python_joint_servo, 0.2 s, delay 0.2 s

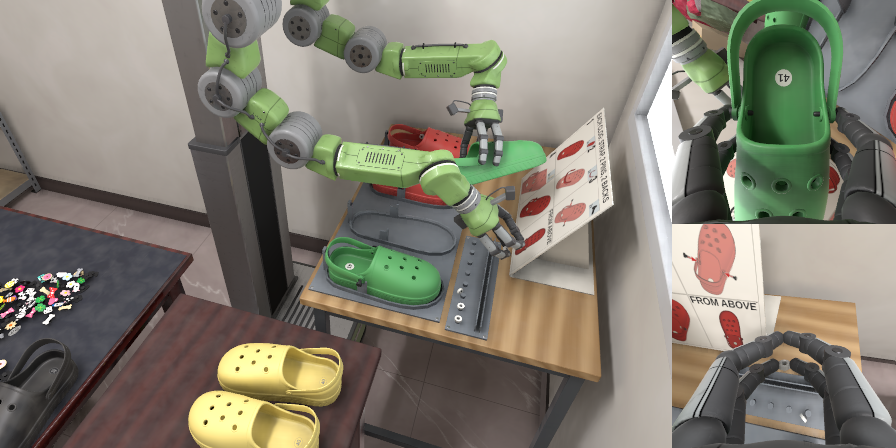R joints -1 -19 59 53 25 -56 92, 642 -152 145, 69 15 -70, 19 -98 -2, 0, tips 18 -7 146, 18 6 145, -18 14 146, -18 -14 146. L joints 1 -18 76 39 76 -107 -29, 535 38 212, 13 -67 -73, -38 65 -66, 110, tips 19 62 148, 18 -63 149, -18 -54 147, -18 53 147. Torso joints 791. Base. Camera 571 -1011 898, -28 70 -66, 94 34 -3
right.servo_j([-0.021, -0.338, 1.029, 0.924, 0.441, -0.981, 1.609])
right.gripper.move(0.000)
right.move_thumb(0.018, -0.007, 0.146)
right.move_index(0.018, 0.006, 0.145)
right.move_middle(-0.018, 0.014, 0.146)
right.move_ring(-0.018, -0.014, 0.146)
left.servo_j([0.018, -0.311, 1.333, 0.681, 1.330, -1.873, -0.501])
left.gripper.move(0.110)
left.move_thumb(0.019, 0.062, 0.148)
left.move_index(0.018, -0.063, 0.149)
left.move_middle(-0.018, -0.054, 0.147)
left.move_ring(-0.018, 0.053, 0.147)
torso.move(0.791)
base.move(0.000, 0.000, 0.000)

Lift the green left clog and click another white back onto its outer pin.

right.servo_j([-0.213, -0.619, 1.252, 1.148, 0.223, -1.166, 2.026])
right.move_thumb(0.018, -0.005, 0.145)
right.move_index(0.018, 0.003, 0.144)
right.move_middle(-0.018, 0.009, 0.145)
right.move_ring(-0.018, -0.009, 0.144)
left.servo_j([0.208, -0.288, 1.213, 0.758, 1.488, -1.533, -0.700])
left.gripper.move(0.094)
left.move_thumb(0.019, 0.009, 0.142)
left.move_index(0.018, 0.013, 0.133)
left.move_middle(-0.018, 0.022, 0.115)
left.move_ring(-0.018, -0.019, 0.119)
